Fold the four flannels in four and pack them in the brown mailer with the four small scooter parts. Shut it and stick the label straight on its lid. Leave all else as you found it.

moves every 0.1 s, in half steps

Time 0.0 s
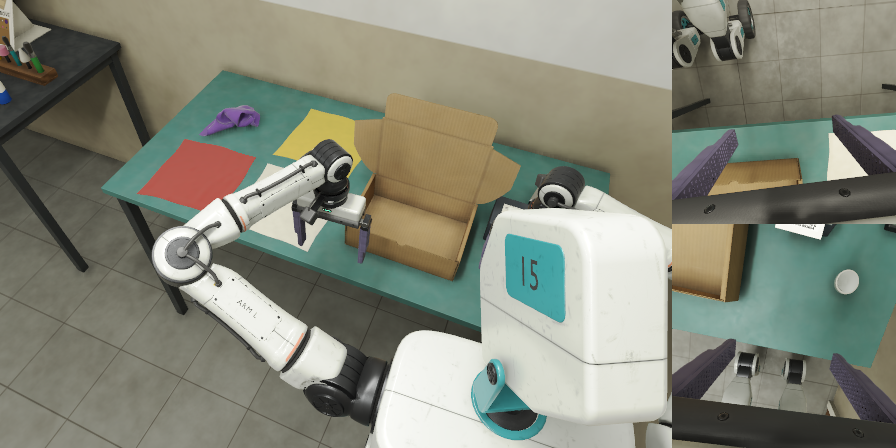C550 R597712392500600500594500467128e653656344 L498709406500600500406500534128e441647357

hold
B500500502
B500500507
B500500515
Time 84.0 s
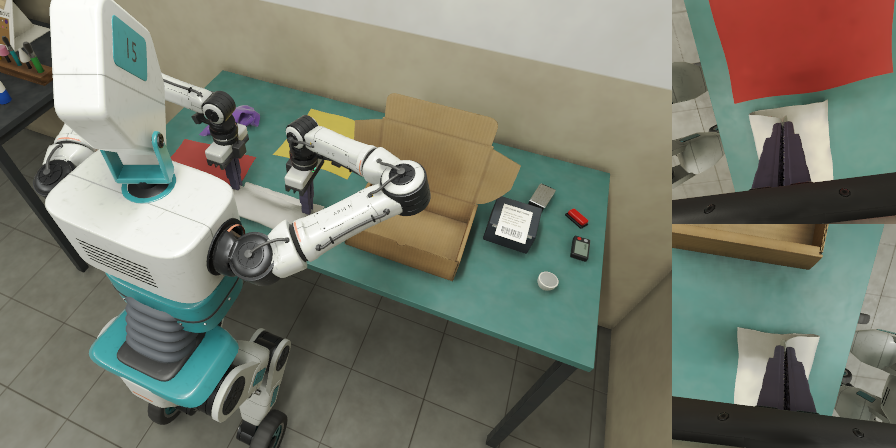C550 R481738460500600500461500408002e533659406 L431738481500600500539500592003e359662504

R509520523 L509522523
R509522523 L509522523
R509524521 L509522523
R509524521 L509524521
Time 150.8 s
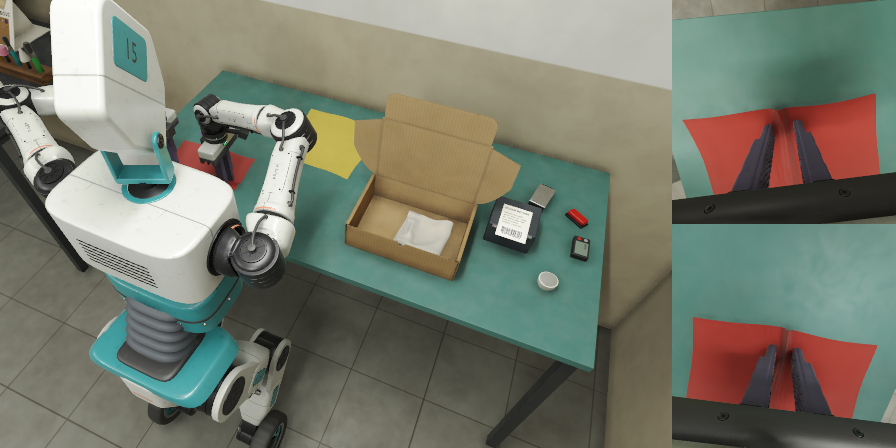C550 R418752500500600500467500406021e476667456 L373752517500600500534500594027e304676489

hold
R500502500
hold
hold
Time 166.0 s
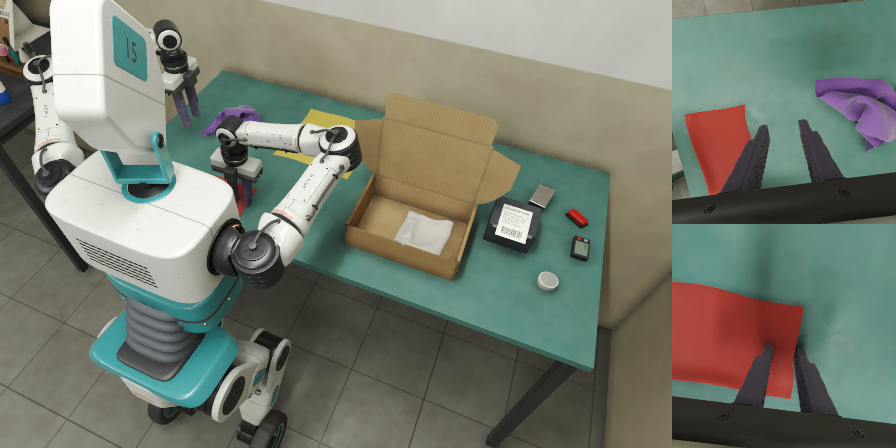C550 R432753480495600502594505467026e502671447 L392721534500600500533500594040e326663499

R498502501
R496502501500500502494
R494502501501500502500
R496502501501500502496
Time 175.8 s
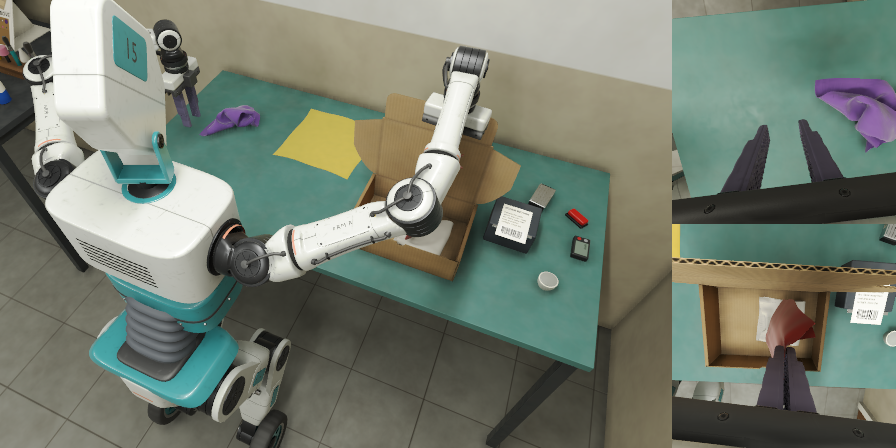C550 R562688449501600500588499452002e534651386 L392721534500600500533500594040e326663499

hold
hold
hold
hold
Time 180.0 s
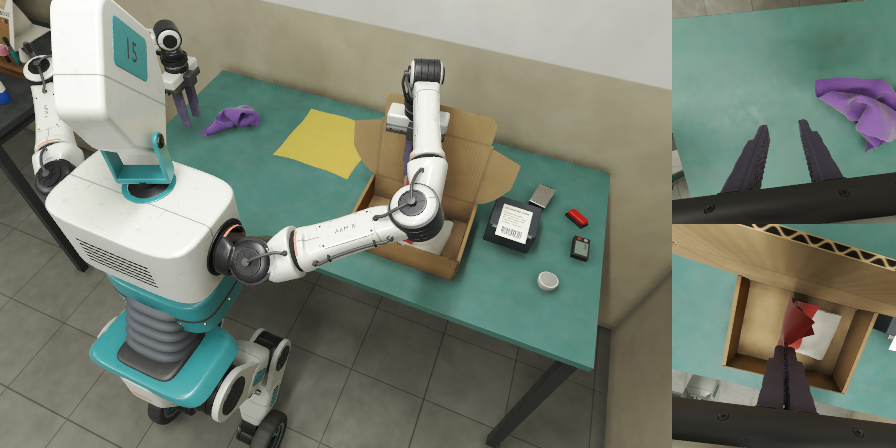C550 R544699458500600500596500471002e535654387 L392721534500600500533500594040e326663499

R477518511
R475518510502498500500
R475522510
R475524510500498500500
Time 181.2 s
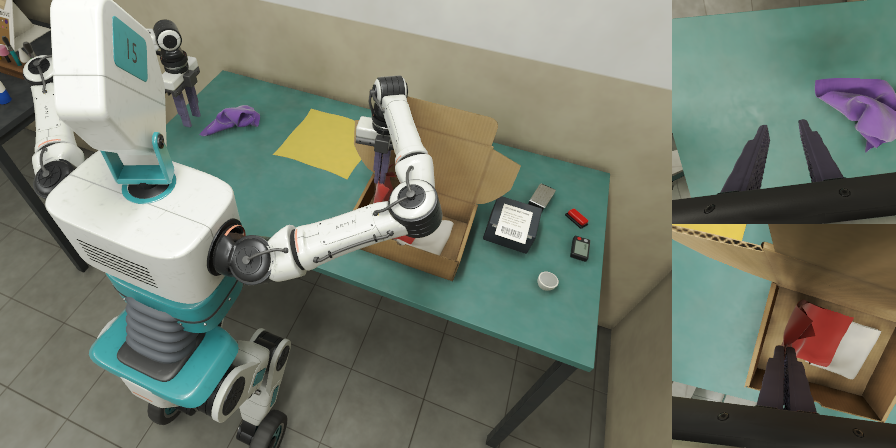C550 R527714465500600500596500474002e536656391 L392721534500600500534500594040e326663499

R479520509500504500500e498496510
R479520509500504500500e497494512
R479520509500504500500
R480520507500506500500
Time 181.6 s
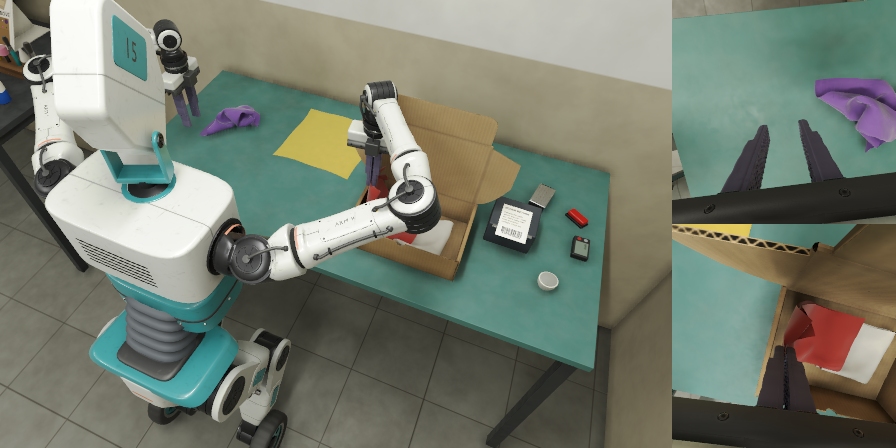C550 R523719467500600500596500471002e535656393 L392721534500600500533500594040e326663499

R479520509
R481518510500504500500
R482516508500504500500
R489512504
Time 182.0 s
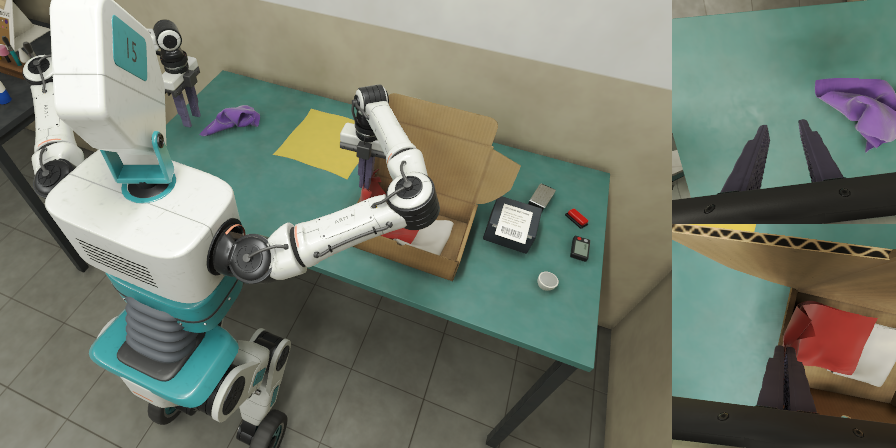C550 R519723469500600500594500467002e535656395 L392721534500600500533500594040e326663499

hold
R500500500
hold
hold
hold
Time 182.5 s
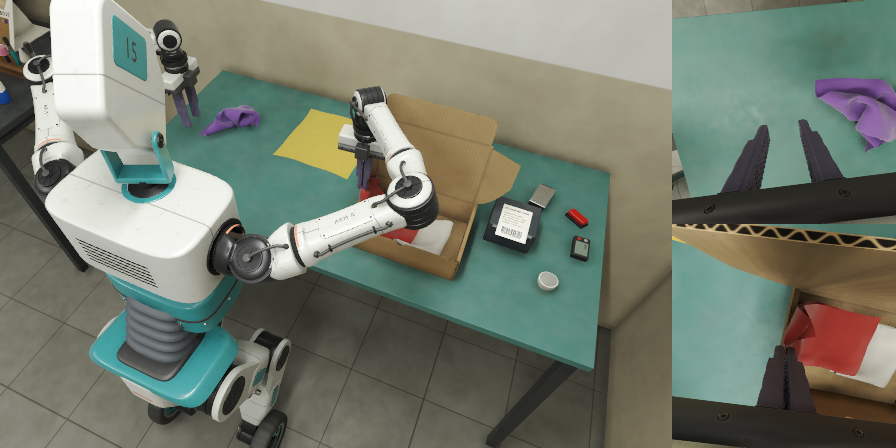C550 R518723469500600500594500467002e535656396 L392721534500600500533500594040e326663499

R509504498500502500500
R515508495500504500500
R522512493500506500500
R524512493
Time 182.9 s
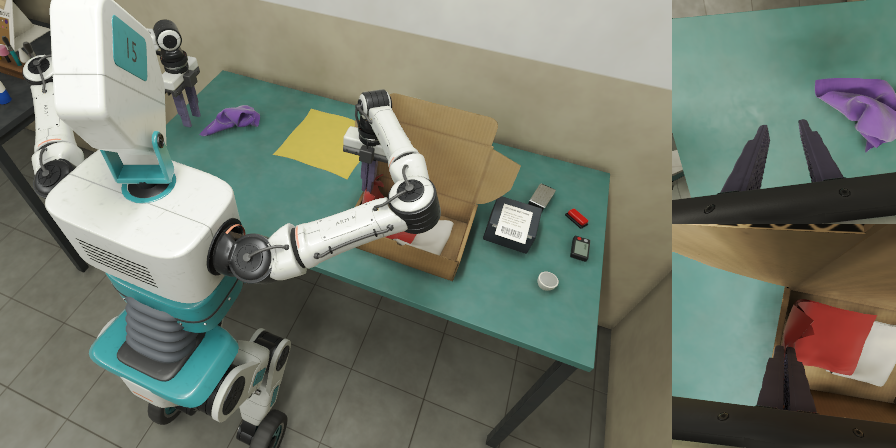C550 R522725468500600500593500464002e536658394 L392721534500600500533500594040e326663499

R527512492500502498500
R529512489
R532512487
R536514486
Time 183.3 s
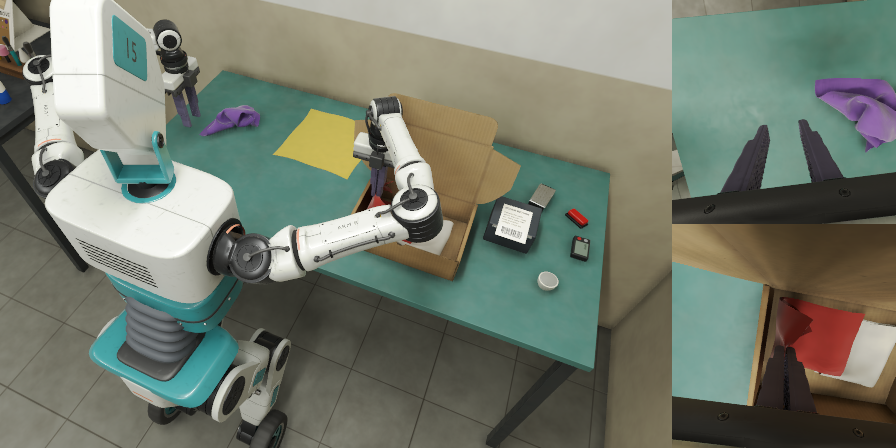C550 R528728465500600500593500464002e537660391 L392721534500600500533500594040e326663499

R534514486500502500500
R534514488500504500500e502502484
R534512488500506500500e501502488
R532512487
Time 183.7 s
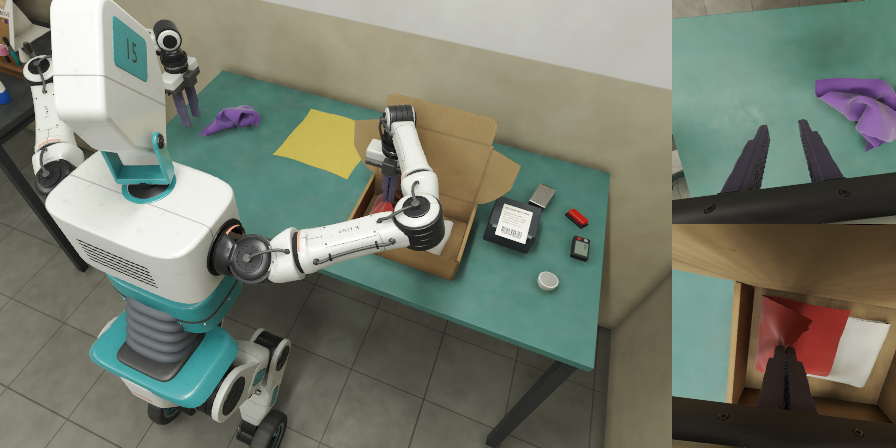C550 R536731463500600500592500461002e538662388 L392722534500600500533500594040e326663499

R530516487500504498500
R530516487499504498500
R528516488498504500500
R527518490500504500500
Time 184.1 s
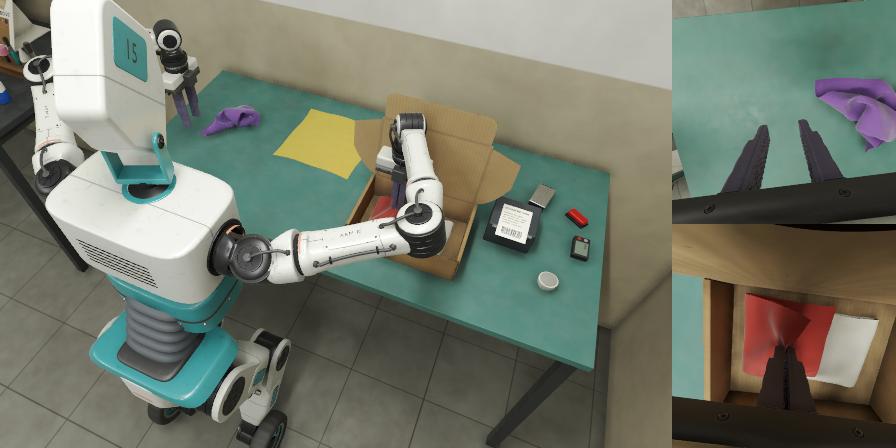C550 R542734460500600500591500458002e539664385 L392721534500600500533500594040e326663499

R525520490
R525522490500502500500
R523522489500502500500
R523524491500502500500
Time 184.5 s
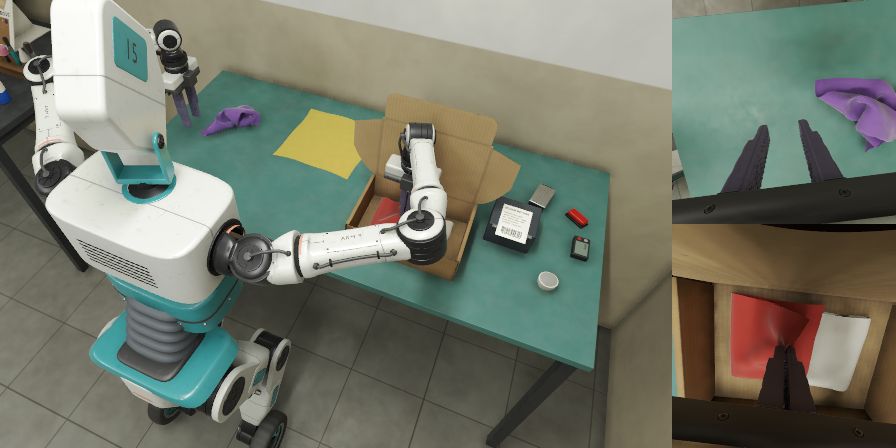C550 R547739458500600500590500457002e539667383 L392721534500600500534500594040e326663499

R520524493500502500500
R518524492500504498500
R512516495
R504506499500500500500
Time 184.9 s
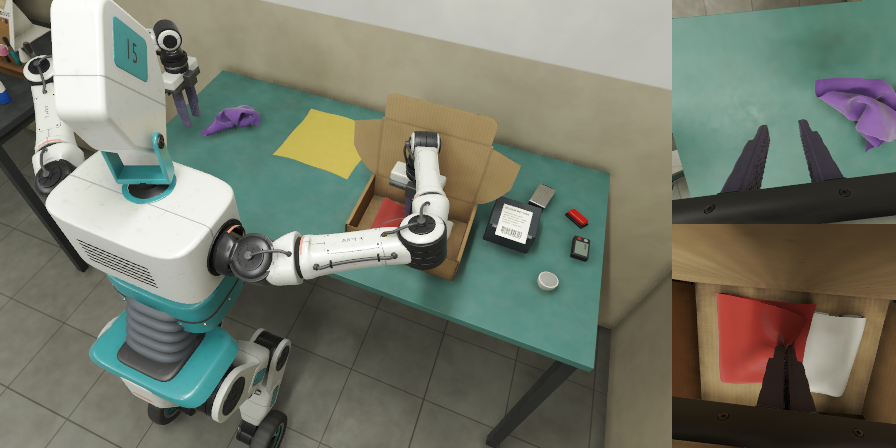C550 R551744456501600500589500455002e540669382 L392721534500600500533500594040e326663499

hold
R500498500
hold
R500502500
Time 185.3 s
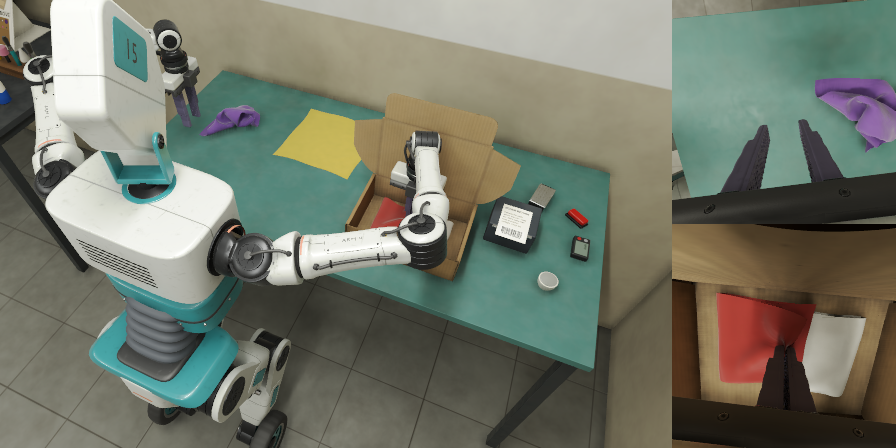C550 R551743456500600500590500456002e540669382 L392721534500600500533500594040e326663499

R500510498
R503514497
R503514497
R500512498
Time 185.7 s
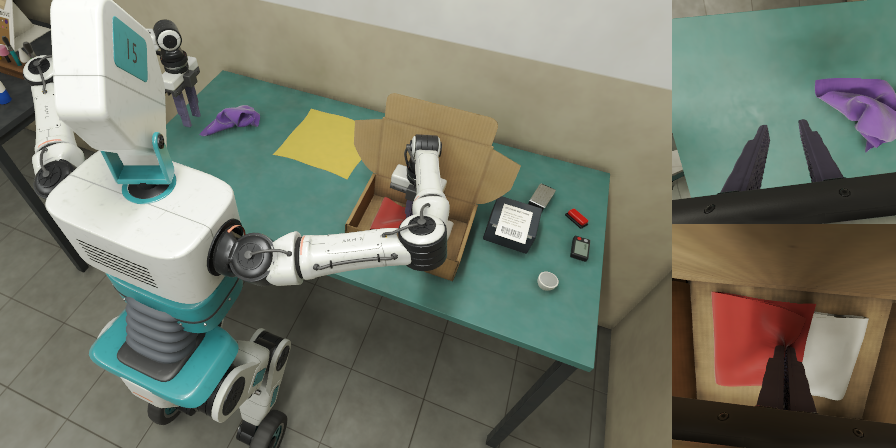C550 R551746456500600500590500456002e540669382 L392721534500600500533500594040e326663499

R500508498e502512499
R500504498500500500510
R500502498500500500506
R500500500
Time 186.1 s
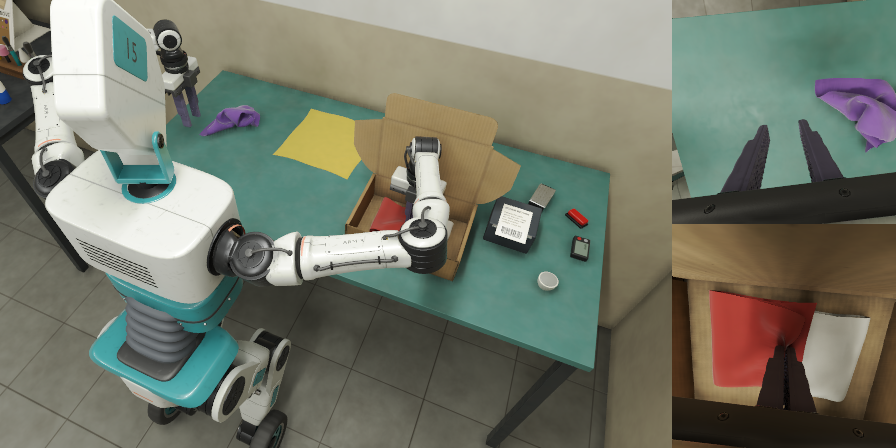C550 R551747455500600500590500456002e540671382 L392721534500600500534500594040e326663499

hold
hold
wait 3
R500500500500500500511
R502500500
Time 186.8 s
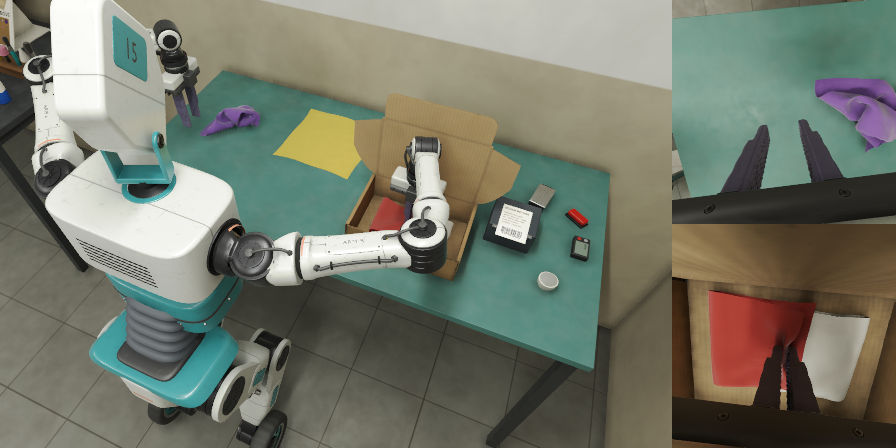C550 R551747455500600500590500456007e540671382 L392721534500600500533500594040e326663499

R504500499500500500522
R507500498
R509500496500500500533
R507500496
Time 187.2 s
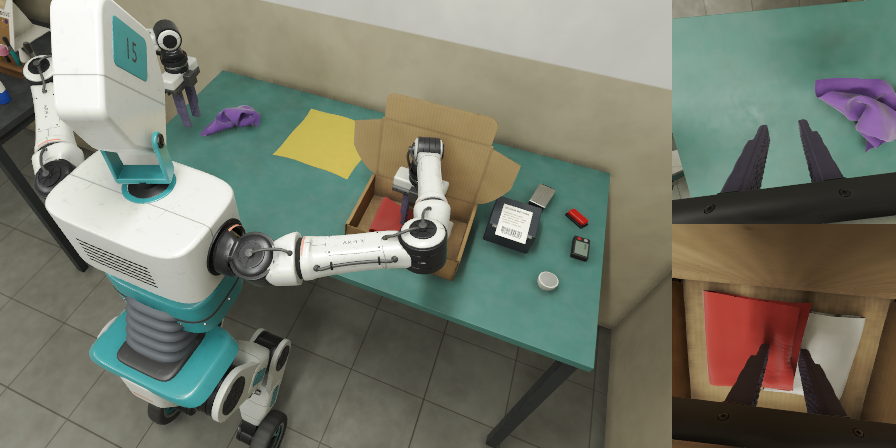C550 R553747455500600500590500456040e540671381 L392721534500600500533500594040e326663499

R505498497
R504492499
R504482499
R502474499
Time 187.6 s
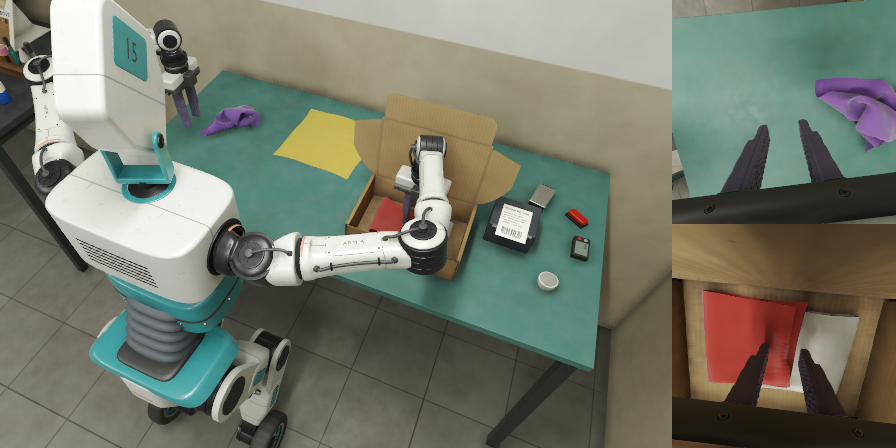C550 R554744454500600500590500456040e540671381 L392721534500600500533500594040e326663499

R500472500
R500484500
R500496500
hold
hold
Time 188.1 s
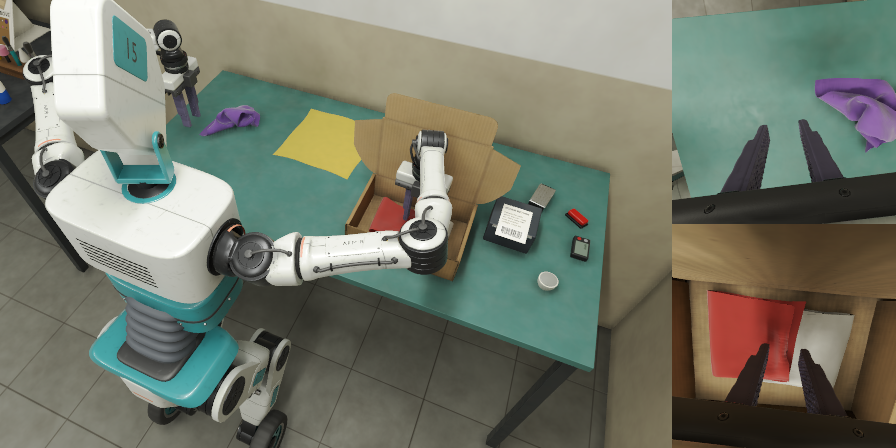C550 R554741454500600500590500456040e540670381 L392721534500600500533500594040e326663499

R495468497500500500503
R492438492500500500506
R488430491
R483438494500500500510
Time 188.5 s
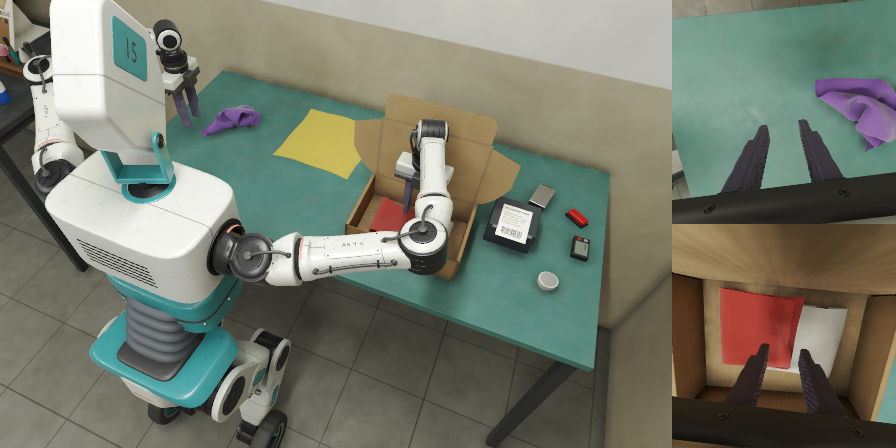C550 R552731453500600500590500456046e540668379 L392721534500600500533500594040e326663499

R478450497e496480499
R476462498500500500505
R465472502
R453480507500500502505
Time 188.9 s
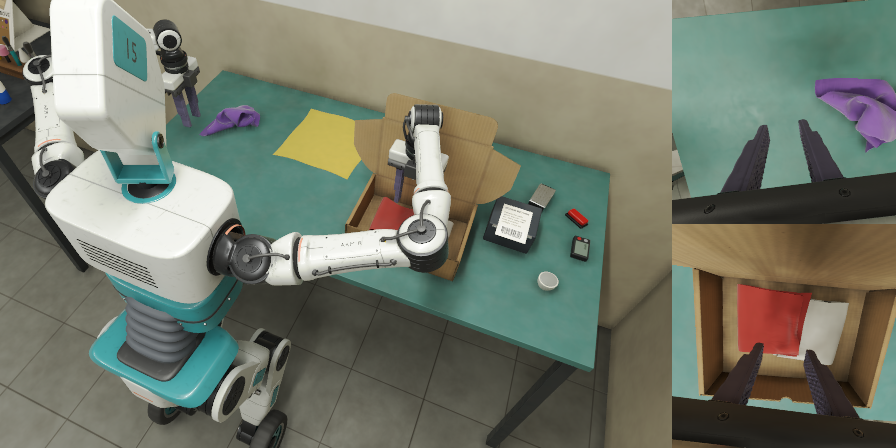C550 R546722453501600501590500456055e539665378 L392721534500600500533500594040e326663499

R437484514
R422484518500500500505
R410488524
R405490527500498502505e491472537
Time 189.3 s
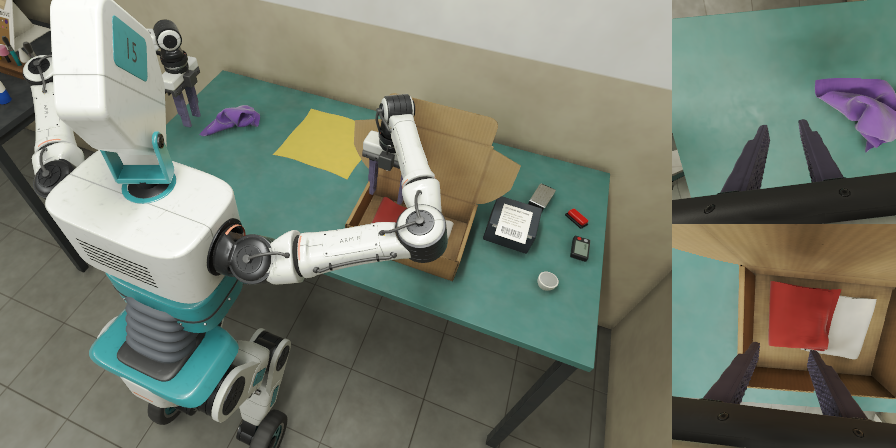C550 R530719457501600500590499456065e538662383 L392721534500600500533500594040e326663499

R407494529e488468542
R409496530500498500507
R412500532
R413502537500500502508
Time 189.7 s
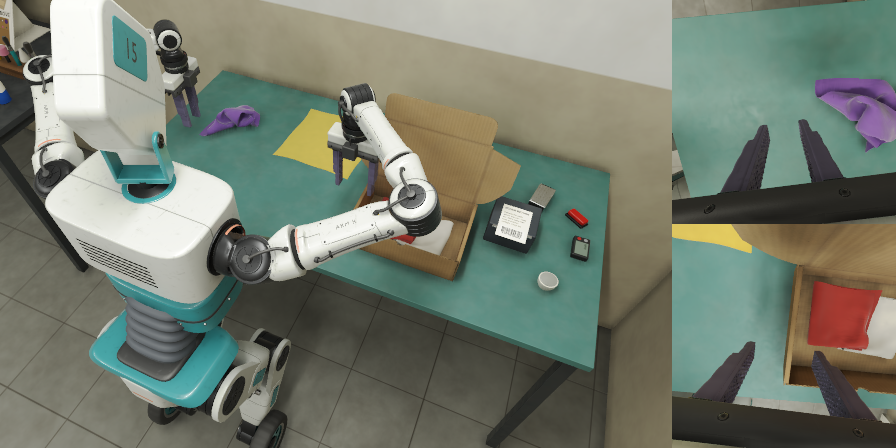C550 R510718463501600500590499457077e535656393 L392721534500600500534500594040e326663499

R414504541e474474564
R413508545501500502507e470474567
R417510548e467482570
R422510549501500502508e463486569
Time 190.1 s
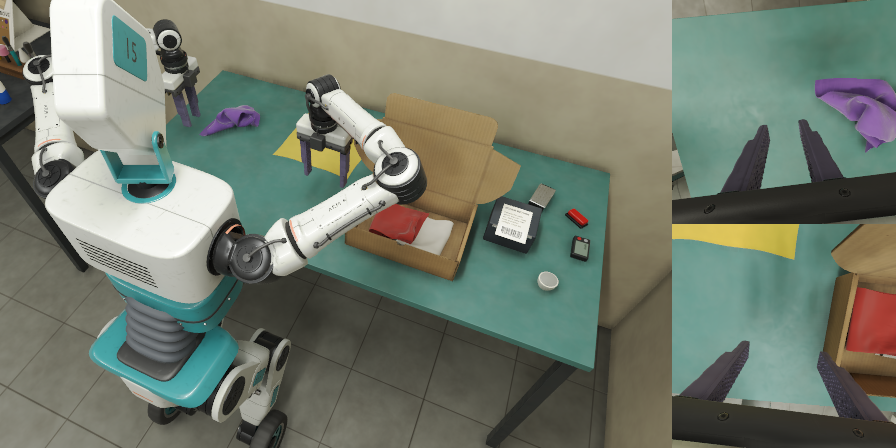C550 R491719473501600500590499457092e529651408 L392721534500600500533500594040e326663499

R435512548
R450512548
R464514549
R473518553500500500505
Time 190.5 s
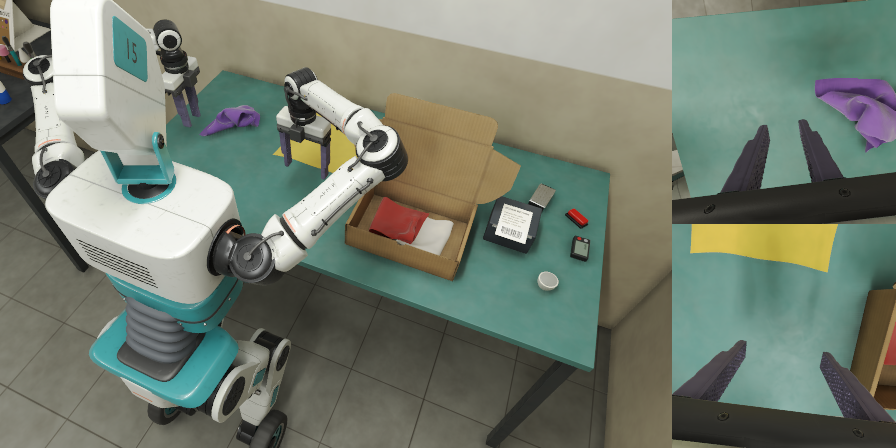C550 R479722483500600500590500457100e521650421 L392721534500600500533500594040e326663499

R482524559
R486528567
R493532570
R500534570502500500505
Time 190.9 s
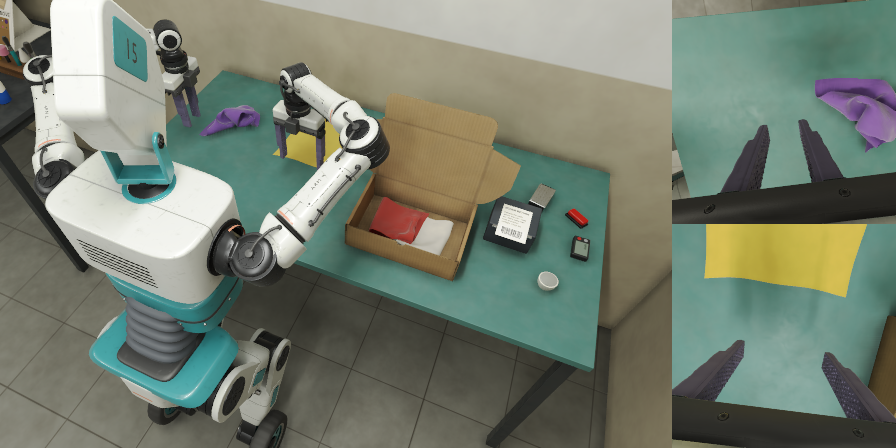C550 R476728498500600499590500457105e513654433 L392721534500600500533500594040e326663499

R505532565
R508532560e467520535
R512530552
R514530546
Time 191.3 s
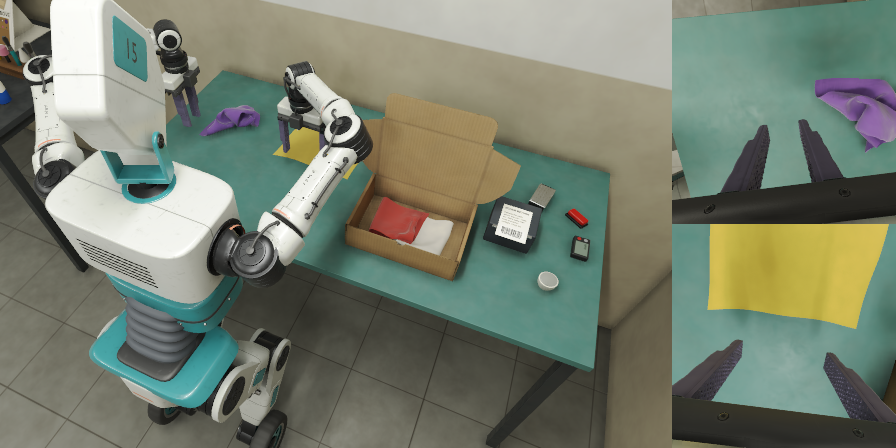C550 R477735511500600499590500457110e506660442 L392721534500600500533500594040e326663499

R515530543
R515530541
R514530538
R512528534
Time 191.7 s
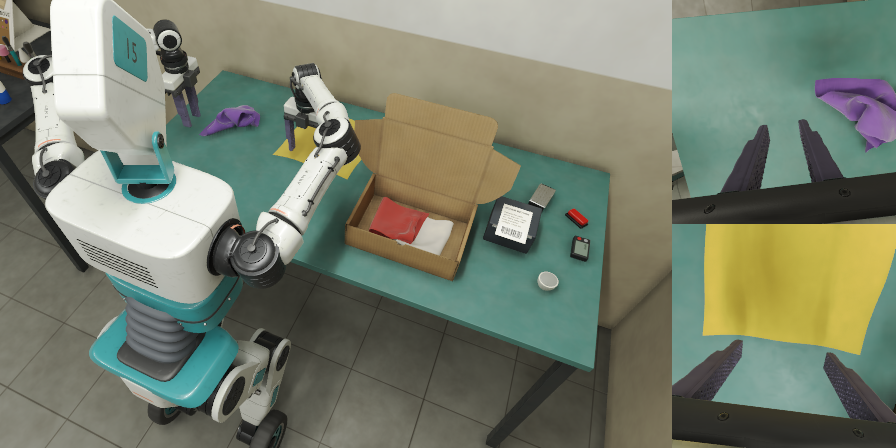C550 R480742519500600499590500457110e500667448 L392721534500600500533500594040e326663499

R507518520
hold
hold
hold
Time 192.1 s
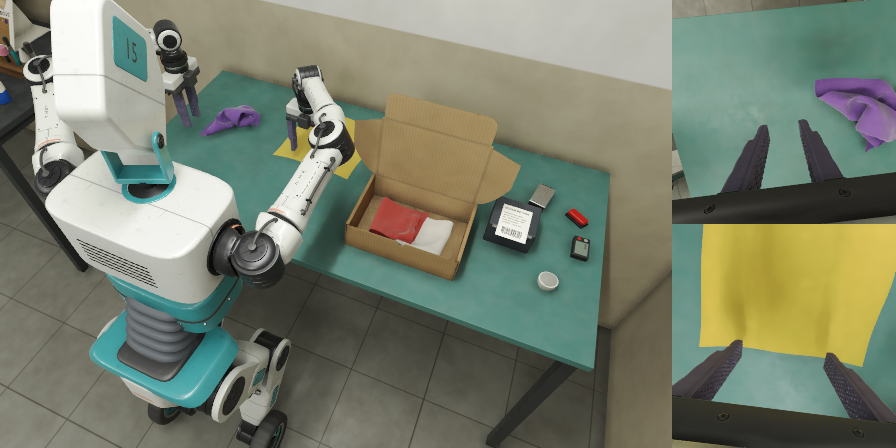C550 R481744522500600500590500457110e498669449 L392721534500600500534500594040e326663499

R503510505
R504522507
R502526507
R502522507
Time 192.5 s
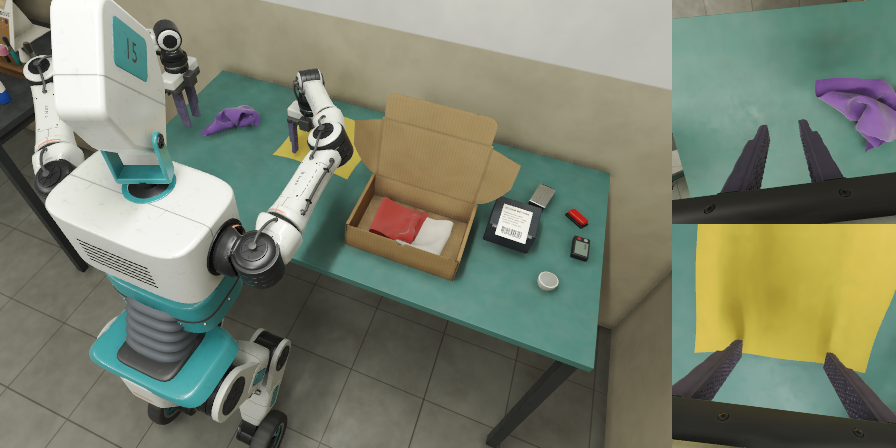C550 R482748523500600500590500457110e497672450 L392721534500600500533500594040e326663499

R501518504
R501518502
R501514502
R500512502
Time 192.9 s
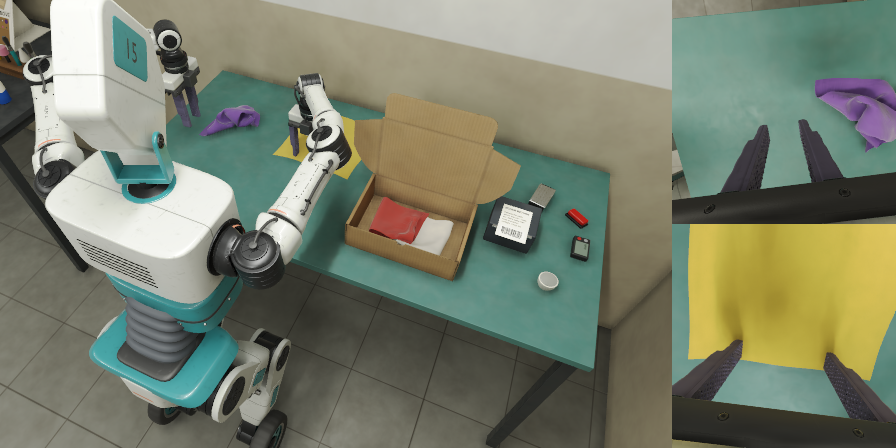C550 R482751524500600500590500457110e496674451 L392721534500600500533500594040e326663499

R500508500
R500506498
R500504498
hold
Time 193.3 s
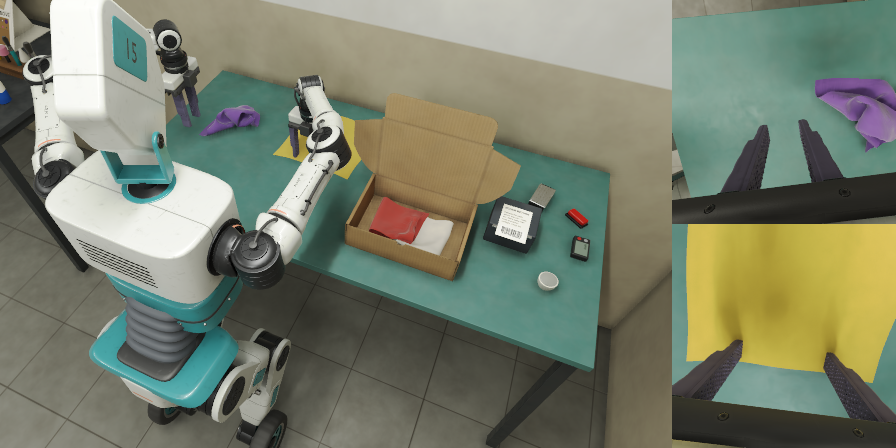C550 R482752524500600500590500457110e496674451 L392721534500600500533500594040e326663499

R497504495
R494504490
R492504484
R487504478
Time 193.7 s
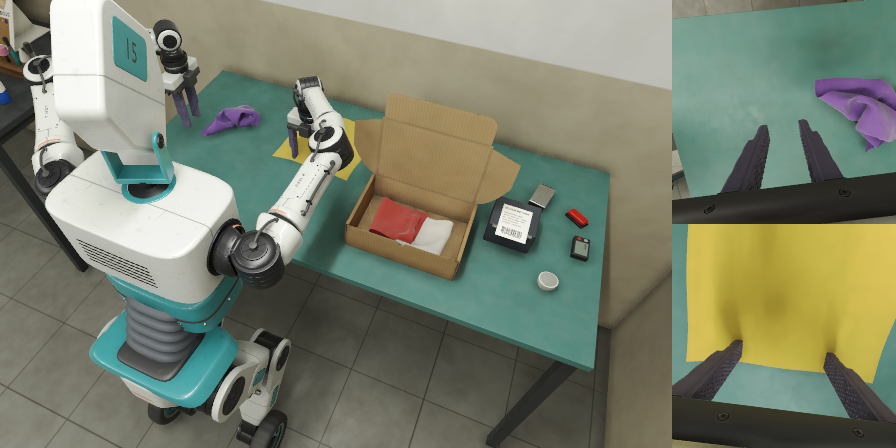C550 R481752522500600500590500457110e498673450 L392721534500600500534500594040e326663499

R484504473
R482504473
R482504471
R480504471
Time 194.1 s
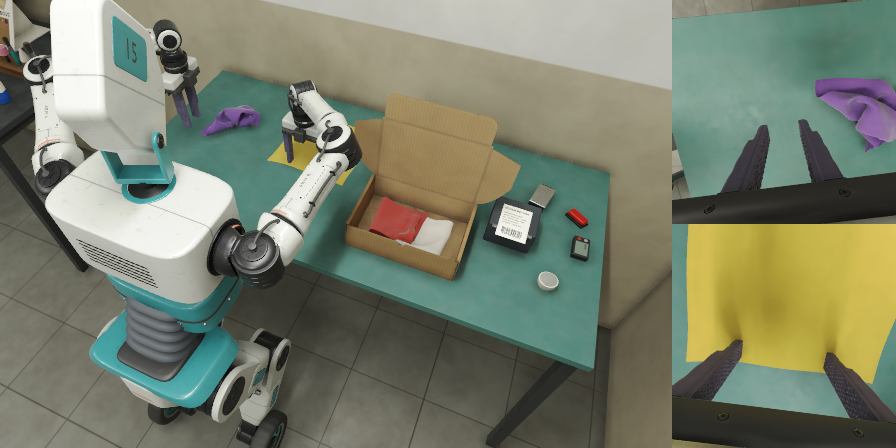C550 R478752517500600500590500457110e502671447 L392721534500600500533500594040e326663499

R481504469500498500500
R479504466
R480504464
R478504464e511484490
